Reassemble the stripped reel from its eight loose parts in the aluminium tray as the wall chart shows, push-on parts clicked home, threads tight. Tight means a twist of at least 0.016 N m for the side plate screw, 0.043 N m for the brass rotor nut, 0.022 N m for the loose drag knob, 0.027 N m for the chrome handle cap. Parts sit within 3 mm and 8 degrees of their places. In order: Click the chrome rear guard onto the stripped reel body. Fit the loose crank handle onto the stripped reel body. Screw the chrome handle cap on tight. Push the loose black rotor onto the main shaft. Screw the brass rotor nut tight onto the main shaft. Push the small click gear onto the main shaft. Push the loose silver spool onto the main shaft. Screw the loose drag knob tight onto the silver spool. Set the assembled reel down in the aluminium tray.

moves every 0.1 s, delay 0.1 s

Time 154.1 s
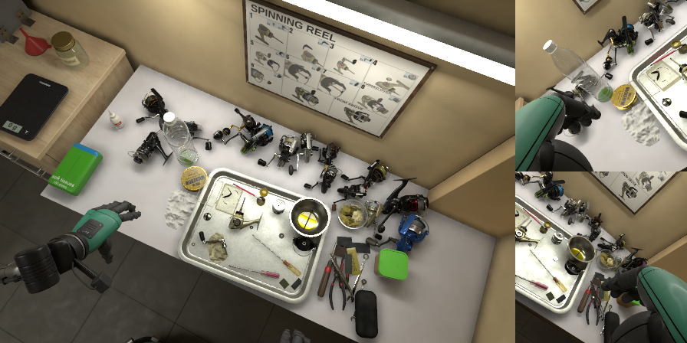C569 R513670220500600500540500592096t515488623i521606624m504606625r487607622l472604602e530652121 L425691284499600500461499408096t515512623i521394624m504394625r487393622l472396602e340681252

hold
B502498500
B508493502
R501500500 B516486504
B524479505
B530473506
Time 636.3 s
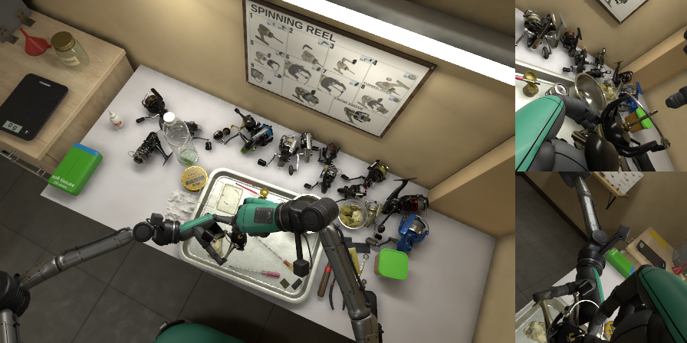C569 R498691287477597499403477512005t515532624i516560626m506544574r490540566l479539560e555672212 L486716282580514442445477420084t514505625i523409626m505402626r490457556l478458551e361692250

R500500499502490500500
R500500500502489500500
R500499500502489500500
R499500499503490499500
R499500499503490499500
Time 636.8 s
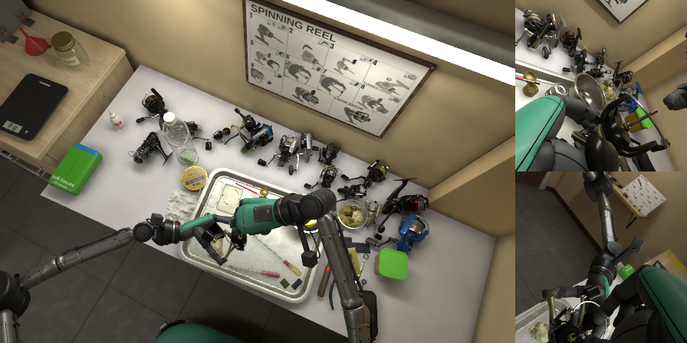C569 R498691287477597499403477493005t515532624i516561625m506544574r490540566l479539560e551672216 L486716282580514442445477420084t514505625i523409626m505402626r490457556l478458551e361692250

R500500499502490500500
R500500500502489500500
R500500500502490500500
R499499500502493500500
hold
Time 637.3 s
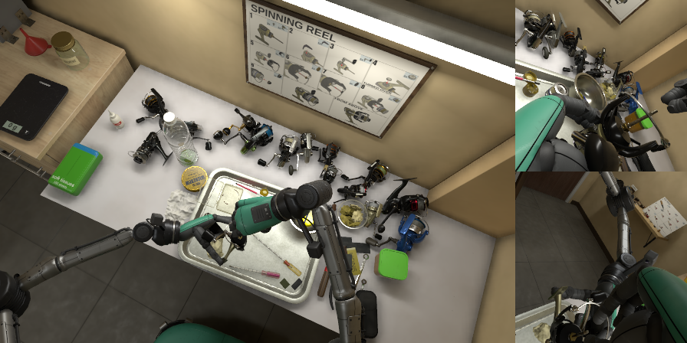C569 R498692287477597499406477476005t515532624i516561625m506544574r490540566l479539560e546671219 L486716282580514442445477420084t514505625i523409626m505402626r490457556l478458551e362692250

hold
hold
R499505499501495500500
R497510499502490500500
R496514499502487500500
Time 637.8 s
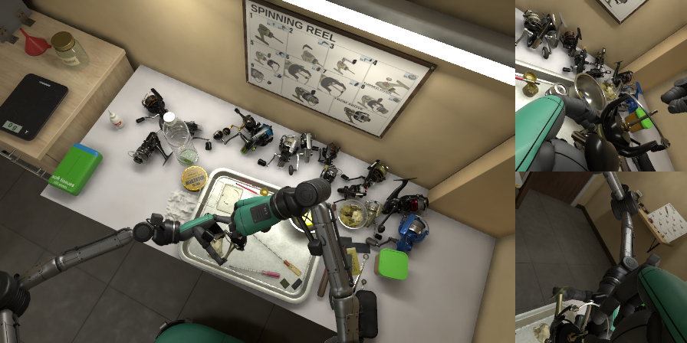C569 R498693286477597499407477470005t516532624i516561625m506544574r490540566l479539560e544671220 L486716282580514442445477420084t514505625i523409626m505402626r490457556l478458551e361692250

R497513500503488500500
R497513500503490500500
R497513500502492499500
R496513499501493499500
R496513499501494500500
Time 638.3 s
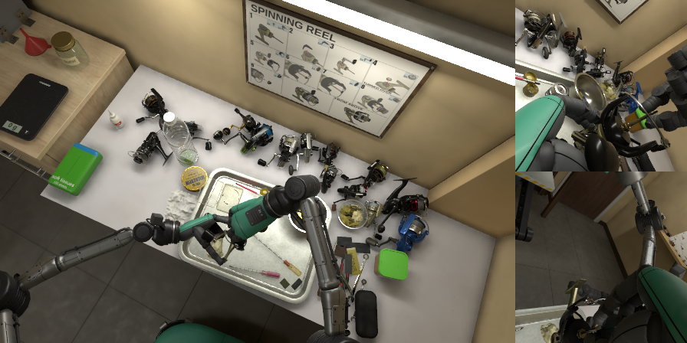C569 R496700286477597499414479453005t515532624i516561625m506544574r490540566l479539560e539672223 L486716282580514442445477420084t514505625i523409626m505402626r490457556l478458551e362692250

Re499500501
R500503500
R501499500
hold
hold
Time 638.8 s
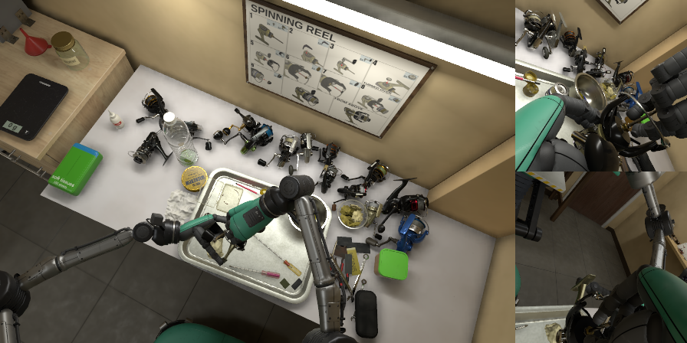C569 R495703286477597499416479450005t516532624i516561625m506544574r490540566l479539560e538672223 L486716282580514442445477420084t514505625i523409626m505402626r490457556l478458551e361693250

R499502500
R499504500
R499505500
R499504499499500499500
hold
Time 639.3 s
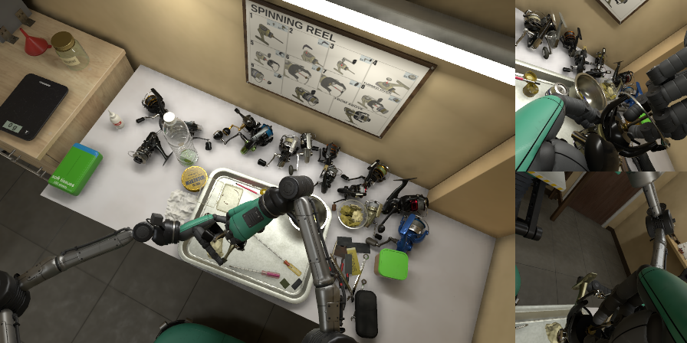C569 R495704287477597499416479450005t516532624i516560625m506544574r490540566l479539560e538673223 L486716282580514442445477420084t514505625i523409626m505402626r490457556l478458551e361693250

R499501499
hold
Rt499505500i500496500 L500499500
Rt500505499i500496499m500500499r500500499
Rt501511497i502490497m500500497r500500497l500500498
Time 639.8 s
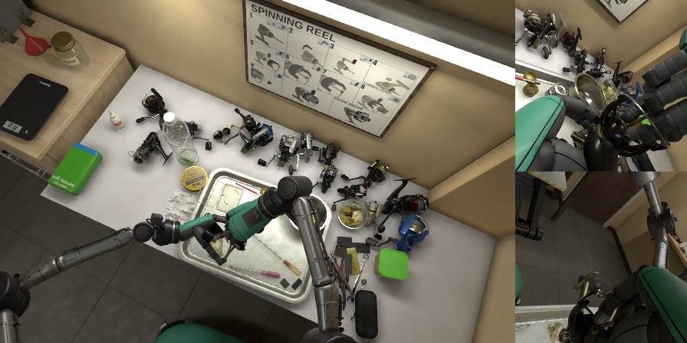C569 R495705286478597498416479450001t515534624i516559625m506543574r490540566l479539560e538673223 L486716282580514442445477420084t514505625i523409626m505402626r490457556l478458551e361693250

Rt502516494i503485494m500500497l501500497
Rt501509497i502491497m500500497r500500497
Rt500504499i500497500m500500497r500500497l501500497
Rt500505499i500498500m500500497
Rt500507498i500496499m500500497r500501498l500501498
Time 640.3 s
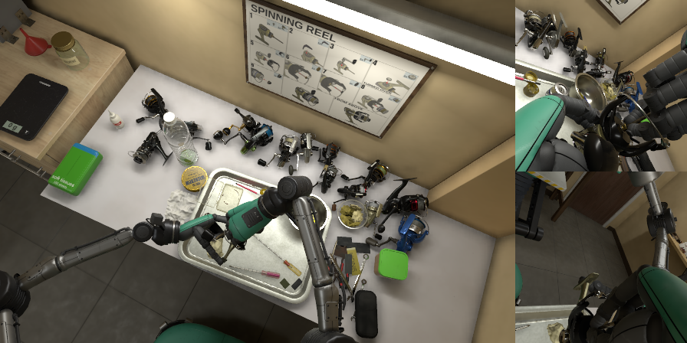C569 R495705286478597498416480450000t516539623i517553624m506544570r490540562l479539556e538673223 L486716282580514442445477419084t514505625i523409626m505402626r490457556l478458551e361693250

Rt501509497i501493497m500500497r500501498
Rt501510497i501492497l500501499
Rt502511496i501492497m500500497r500501498l500501498
Rt502511496i501491497r500501498
Ri501492497m500501498r500501498l500501498
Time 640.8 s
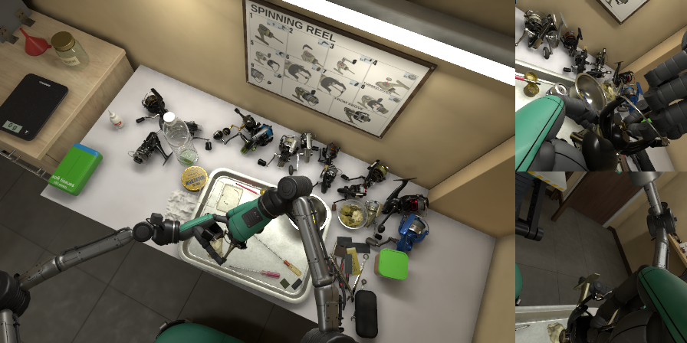C569 R495705286478597498416480450000t516541623i517552624m506544565r490541559l479541553e538673223 L486716282580514442446477419084t514505625i523408626m505402626r490457556l478458551e361693250

Rt501508497i501493497m500501498r499501498
Rt500505498i501495498l500501499
Rt498502500i500497499r499501499
R500500501499505500500t498501500i500498499
R499500501497517500500t499502500i500497499
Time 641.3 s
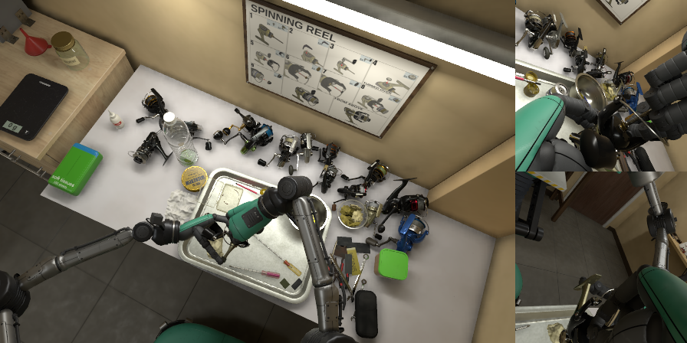C569 R495705286478597498416479450000t517543623i517552624m506545563r490542557l478542552e538673223 L486716282580514442446477419084t514504625i523408626m505402626r490457556l478458551e361693250

R499500501494527500500t499500500i500499500m500500501
R500500501493533500500t499499500i500500501m500499502r500500501l501499501
R500500501493534500500t499498500i500501500m500499503r500499502l501499502e532508477
R500500500493534500500t499497501i500501500m500499504r500499503l501499503
R500501500493534500500i500501500m500500504r500499503l500499503
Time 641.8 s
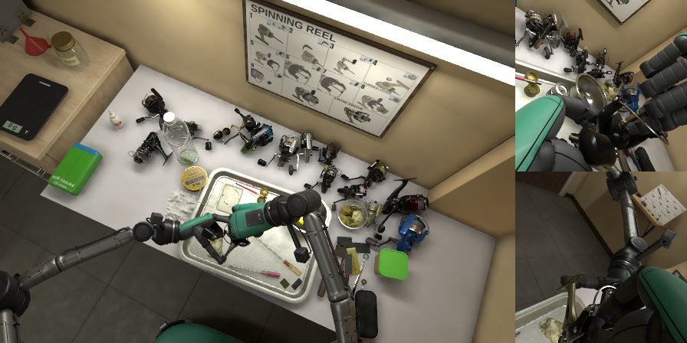C569 R495704287478597498403478497000t517541623i517553625m506544565r490542558l479541553e553678214 L486716282580514442446476419084t515504625i522408626m505402626r490457556l478458551e361692250

R500501500493534500500m500500504r500499503l500499503
R500501500493534500500t499500500e523496478
R500501499493534500500t499500500i499500500m500500502r500500502
R500500499493533499500m500500502l501500501
R500501499493533499500t499500500i500501500r500500502
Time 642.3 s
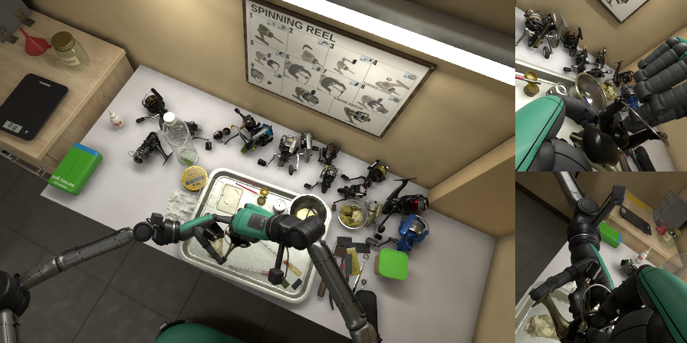C569 R495704287477597498418482554000t516539624i516555625m506544570r490541562l478540556e563676204 L486716282580514442445476420084t514504625i522408626m505402626r490457556l478458551e362692250

R500500500493533499500m500500502l500500501
R500500500493532500500t499500500 Lt501462500i500523499
R499500500494527500500e505484495
R499500499497516500500t499502499i500498499
Rt500503499i500497499m500500499r500500499l501500499
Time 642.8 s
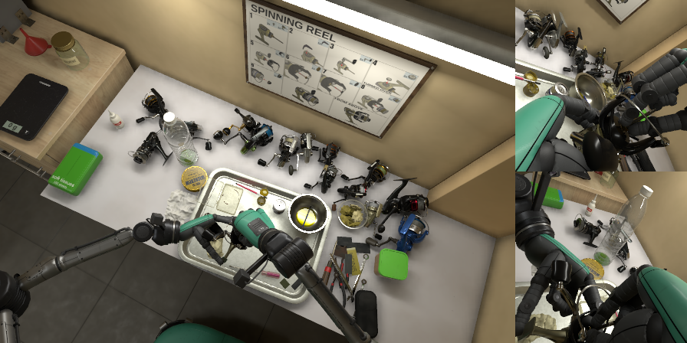C569 R495704287477597498455492589000t516538624i517556625m506544572r490541564l478540558e567669200 L486716282580514442445476420084t514504625i523408626m505402626r490457556l478458551e362692250

Rt500505498i500496499m500500498r500500498
Rt501507498i501495499m500500497r500500497l501500498
Rt500505498i500496499
R500500500t500502500i500499500m500499500r500501500
R501499499t500499500i500501500m500500502r500500502l500500501
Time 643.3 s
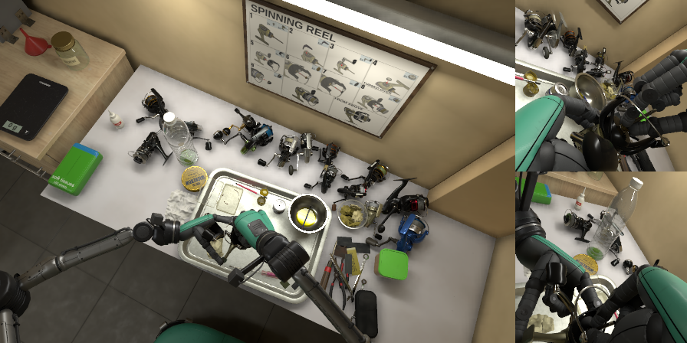C569 R495704287477597498457492590000t516539624i516554625m506544569r490541561l479540556e567669200 L486716282580514442445477420084t514504625i523408626m505402626r490457556l478458551e361692250

R501498499t500498500i500502500
R501497499500499500500t500498500i500503500
R501496499503486500500t500497500
R501495500507470501500
R501497500509458501500t500498500i500502500m500500501r500500501l500500502
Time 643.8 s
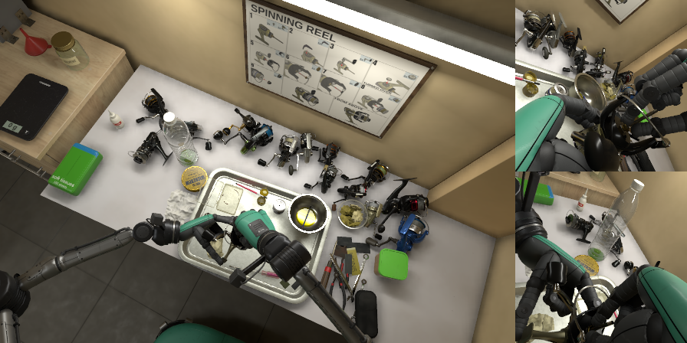C569 R495703287478597498446490584000t516536624i516557625m506544571r490541563l479540557e566671200 L486715282580514442445477420084t514505625i524409626m506402626r490457556l478458551e362692250

R501498500510455501500t499498500i499503500m500500502r500500502
R500499500510454501500r500500502
R499500500511453501500m500500502r500500502l500500501
R499500500511453501500e467500531
R499500500511453501500
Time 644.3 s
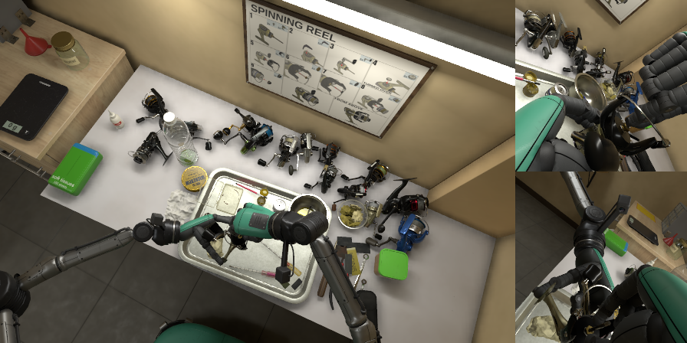C569 R495703287477597498404478519003t515533624i516560625m506544574r490540565l478540559e555678212 L486716282580514442445477420084t514505625i524409626m506402626r490457556l478458551e361692250

R500499500510453500500l501499501
R499500499510454500500
R500499499507468499500
R500499499503485499500
Ri500501500 Lt503462501m500520499
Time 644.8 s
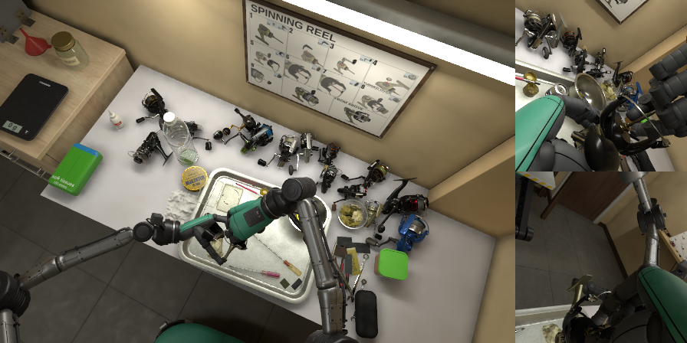C569 R495703286476597498416478451004t515533624i516560625m506544574r490540566l479539560e538673223 L486716282580514442445477420084t514505625i524409626m506402626r490457556l478458551e362692250

hold
hold
R498505500
R497509500501500499500t500502500i500499500
Rt500504500i500497500
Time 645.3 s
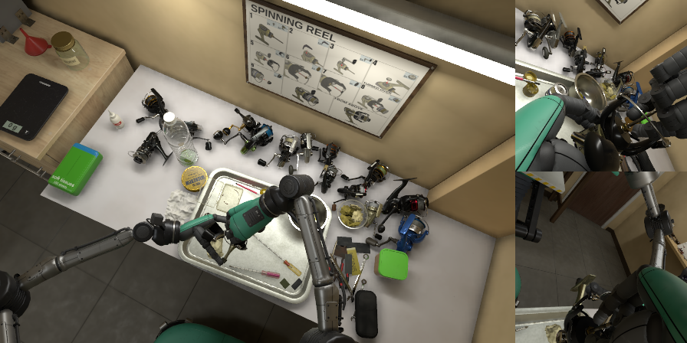C569 R495704286477597497416479450004t515533624i516561625m506544574r490540566l479539560e537674223 L486716282580514442445477420084t514505625i524409626m506403626r490457556l478458551e362692250

R500502500
Rt500503500i500497500
Rt500501500i500499500
Rt501505498i501495498m500500498r500500498l500501498
Rt501506498i501494498m500500497r500500497l500500497
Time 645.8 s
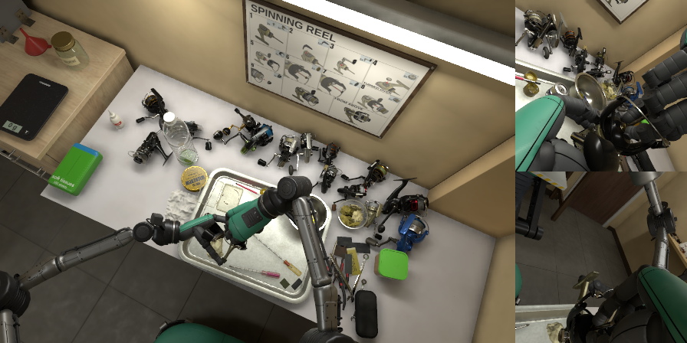C569 R495705286477597498416480450000t515537624i516558625m506544574r490540566l479539560e537674223 L486716282580514442445477420084t514505625i523409626m505403626r490457556l478458551e362692250

Rt501506498m500500497
Rm500500497r500500497l501500497
Rm500500497r500500497
Rm500500497l501501498
Rm500500497r500501497l500501498
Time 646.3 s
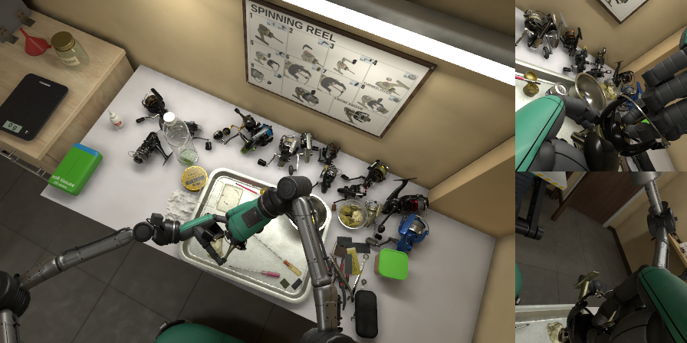C569 R495705287478597498416480450000t515539623i516556624m506544569r490540561l479539555e537674223 L486716282580514442445477420084t514505625i523409626m505403626r490457556l478458551e362692250

hold
hold
R500501499497515500500e519504491
R500501499493530500500 Lt504461501
R501501499491539500500m500500498r500501499l500501499
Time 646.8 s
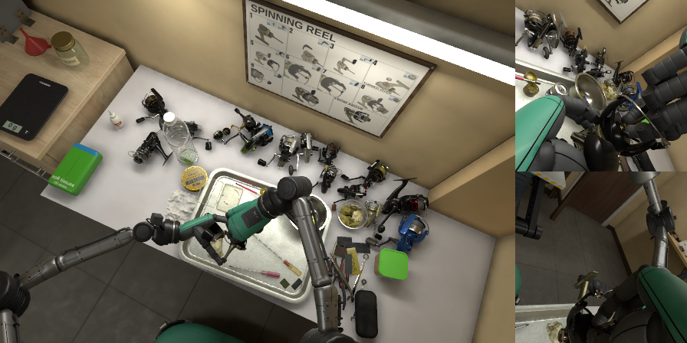C569 R494705287478598498410479461000t515539623i516556624m507544567r490541559l479540554e544675220 L486716282580514442445477420084t514505625i523409626m505403626r490457556l478458551e361692250

R501500499492540500500
R500500499492540500500e536506472
R499501499491539500500
R499501499491539500500
R500501500492539500500
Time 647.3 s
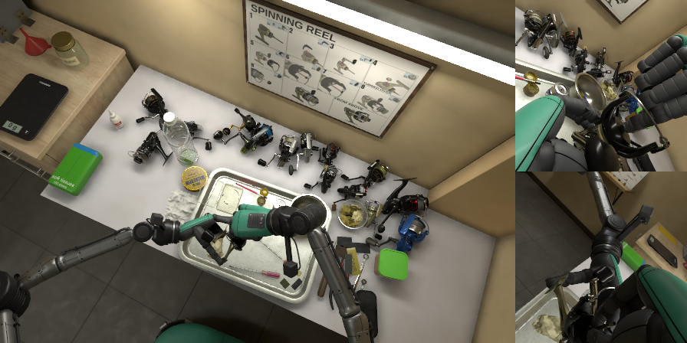C569 R495705287478598498406480528000t515539623i516556624m507544565r490542558l479541553e560678208 L486716282580514442445477420084t515505625i523409626m505403626r490457556l478458551e361693250

R500500499492539500500e521487478
R500500499492539500500
R499501499492539500500
R499501499493536500500
R499501499495523500500
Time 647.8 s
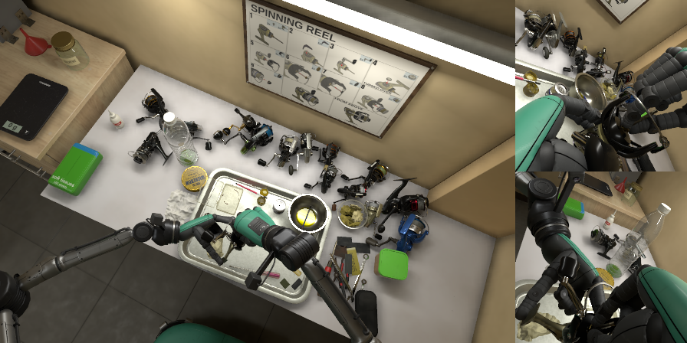C569 R495705287477597498445489583000t514539623i516555624m507544565r490542558l479541553e567670200 L486716282580514442445477420084t515505625i523409626m505403626r490457556l478458551e361693250

hold
Rt502506499i501496499r499500499 Lt502461501
R499501500m500500499r499501498l500500499
hold
R499500499t501503499i500498499r500500499
